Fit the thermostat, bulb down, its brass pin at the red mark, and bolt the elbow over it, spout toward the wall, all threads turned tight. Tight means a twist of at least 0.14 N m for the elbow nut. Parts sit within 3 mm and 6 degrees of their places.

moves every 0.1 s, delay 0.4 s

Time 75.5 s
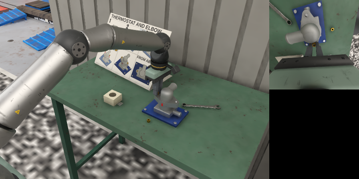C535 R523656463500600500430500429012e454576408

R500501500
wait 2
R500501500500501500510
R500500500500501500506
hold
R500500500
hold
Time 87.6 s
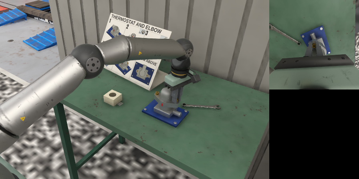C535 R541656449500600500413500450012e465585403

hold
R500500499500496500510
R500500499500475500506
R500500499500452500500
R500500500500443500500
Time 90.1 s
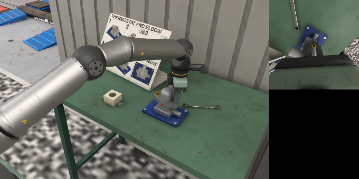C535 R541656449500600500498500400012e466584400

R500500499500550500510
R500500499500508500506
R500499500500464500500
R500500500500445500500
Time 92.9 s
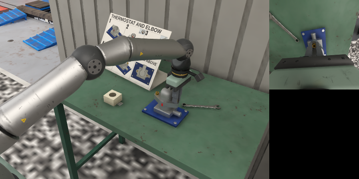C535 R541656449500600500426500433012e466585401

hold
R500500499499475500510
R500500499500450500506
R500500499500441500500
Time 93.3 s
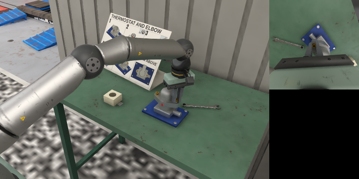C535 R541656449500600500405500469012e464585403

R500500500500441500500
R499500501500442500500
R500500500500450500488
R500499500500491500500
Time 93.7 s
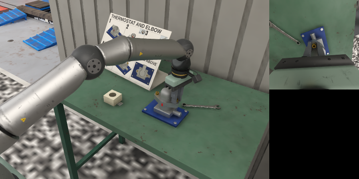C535 R541656449500600500423500436019e465585402

R500500500500535500500
R500500500500555500500
R500500499500558500500
R500500499500558500500
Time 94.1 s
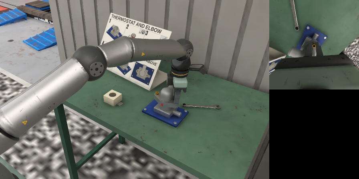C535 R541656449500600500498500400012e467584399

R500499499499550500510
R500499499500509500506
R500499499500465500500
R500500500500445500500
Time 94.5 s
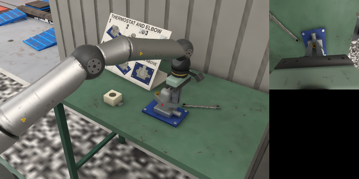C535 R541656449500600500426500433012e465585402

R500501501500441500500
R500500500500441500500
R500500500500450500489
R500500500500492500500
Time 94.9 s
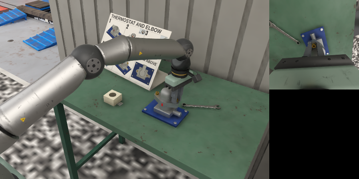C535 R541656449500600500423500436018e465585402

R500500500500536500500
R500500500500555500500
R500500500500558500500
R500500499500558500500
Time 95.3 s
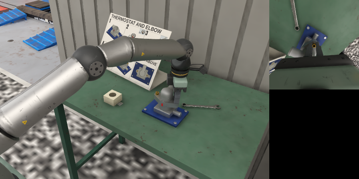C535 R541656449500600500498500400012e467584399

R500500499500550500510
R500500499500508500506
R500500499500464500500
R500500500500445500500
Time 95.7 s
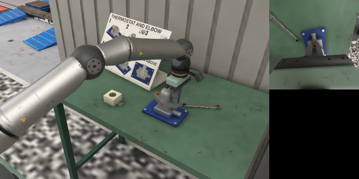C535 R541656449500600500426500433012e465585402

R500500500500442500500
R500499500500442500500
R500500500500450500488
R500500500500491500500
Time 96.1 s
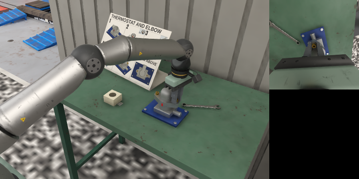C535 R541656449500600500431500427018e465585402

R500500500500535500500
R500500500500555500500
R500500500500559500500
R500500499500559500500
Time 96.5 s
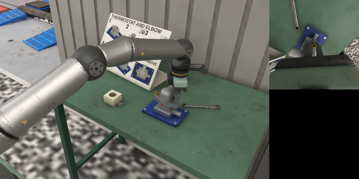C535 R541656449500600500498500400012e467584400

R500500499500550500510
R500500499500509500506
R499500501500464500500
R500500501500445500500
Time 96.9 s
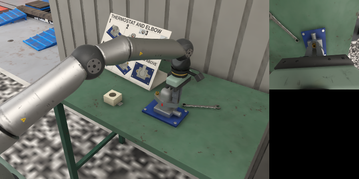C535 R541656449500600500426500433012e465585402

R500500500500442500500
R500500499500442500500
R500500500500450500488
R500500500500491500500
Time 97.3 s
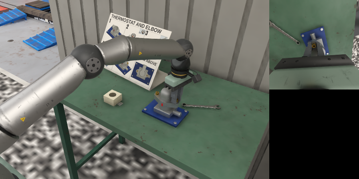C535 R541656449500600500431500427018e465585402

R500500500500535500500
R500500500500555500500
R500500499500559500500
R500500499500559500500
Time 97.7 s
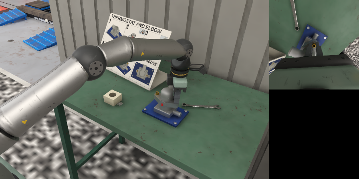C535 R541656449500600500497500400012e466584400

R500500499500554500500
R500500499500533501500
R500500499500511500500
hold
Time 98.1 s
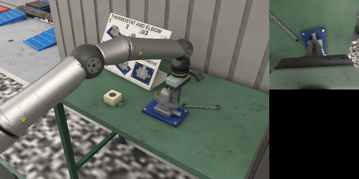C535 R541656449500600500434500425012e465584402

hold
R500500499500475500510
R500500499500450500506
R500499499500442500500
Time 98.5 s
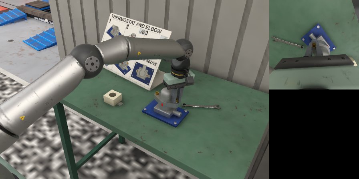C535 R541656449500600500405500468012e464585404

R500499500500442500500
R500500500500442500500
R500500500500450500489
R500500500500491500500
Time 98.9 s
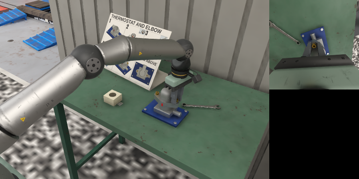C535 R541656449500600500431500428018e465585402

R499500500500535500500
R499500500499555500500
R499500500499559500500
R500500499500559500500
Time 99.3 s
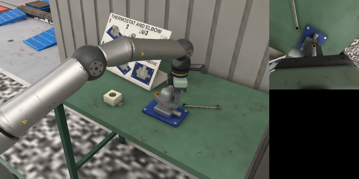C535 R541656449500600500498500400012e466584400

R500500499500551500510
R499499499500509500506
R499499500500464500500
R500500500500445500500
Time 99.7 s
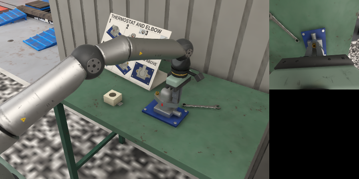C535 R541656449500600500426500433012e465585402

R501500500500442500500
R501500500500442500500
R500500501500450500488
R500500500500491500500
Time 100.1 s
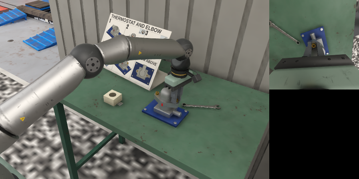C535 R541656449500600500431500428018e464584402

R500500500500535500500
R500500500500555500500
R500500500500559500500
R500500499500559500500
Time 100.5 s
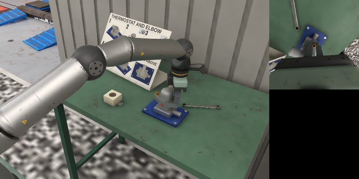C535 R541656449500600500498500400012e466584400

R500500499500550500510
R500500499500508501506
R500500500500464500500
R500500500500445500500
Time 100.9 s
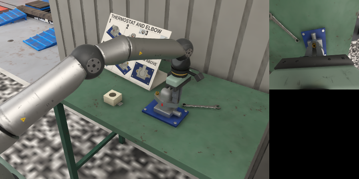C535 R541656449500600500426500433012e465585402

R499499500500442500500
R500500500500442500500
R500500500500450500488
R500500500500491500500
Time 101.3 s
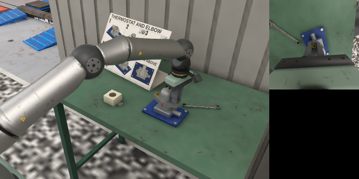C535 R541656449500600500423500436018e465585402

R500500500500536500500
R500500500500555500500
R500500499500559500500
R500500499500559500500
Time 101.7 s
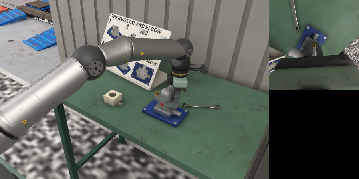C535 R541656449500600500497500400012e466584400

R500500499500550500510
R500500499500508500506
R500500499500464500500
R500499500500445500500
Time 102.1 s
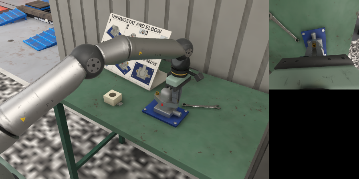C535 R541656449500600500426500433012e465584402

R500499500500442500500
R500500500500442500500
R500500500500450500489
R500500500500491500500
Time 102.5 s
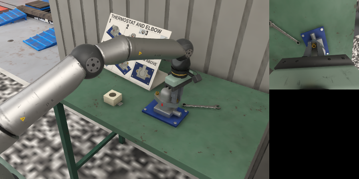C535 R541656449500600500431500428018e465585402

R500500500500536500500
R500500500500555500500
R500500499500558500500
R500500499499559500500
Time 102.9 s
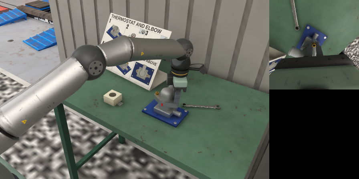C535 R541656449500600500498500400012e466584400

R500500499499555500500
R500500499500534500500
hold
hold
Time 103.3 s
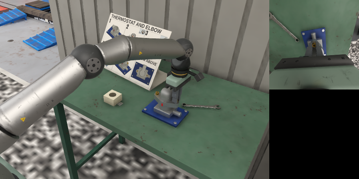C535 R541656449500600500426500433012e465584402

hold
R500500499500475500510
R500500499500450500506
R500500499500442500500
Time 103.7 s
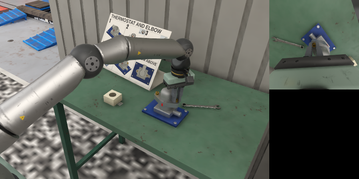C535 R541656449500600500405500468012e464585404

R500500500500442500500
R500499500500442500500
R500499500500450500488
R500500500500491500500
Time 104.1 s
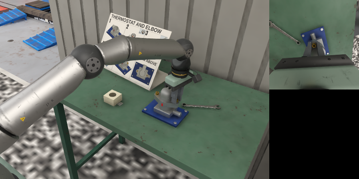C535 R541656449500600500431500428018e465585402

R500500500499535500500
R500500500499555500500
R500500500500559500500
R500500500500559500500
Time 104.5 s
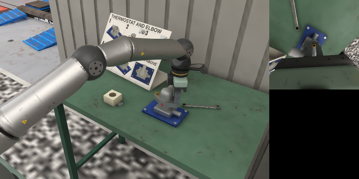C535 R541656449500600500498500400012e466584400

R500500499500550500510
R500500499500508500506
R500500500500464500500
R500500500500445500500
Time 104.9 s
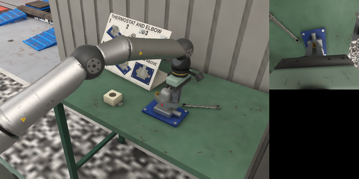C535 R541656449500600500426500433012e465585402

R500500500500442500500
R500500500500442500500e506498491
R500500500500450500488
R500500499500491500500
